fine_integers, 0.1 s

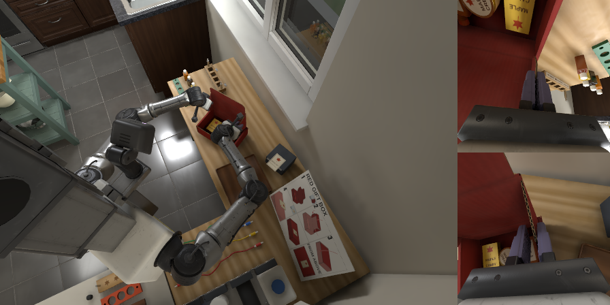R 684 3 168, 79 -7 -61, -10 -99 -1, 15. L 695 218 168, 38 1 -92, -4 100 0, 3. Base. Camera 114 -374 1333, 33 26 -91, 57 -82 -3
68393,268,16850,27875,-1478,13703,1452,69469,21758,16766,-602,27457,62,253,0,0,0

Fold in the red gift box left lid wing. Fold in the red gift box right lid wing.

66545,420,15394,26810,-1519,15808,1417,68112,21817,15733,-571,26010,15,0,10,-1,-3
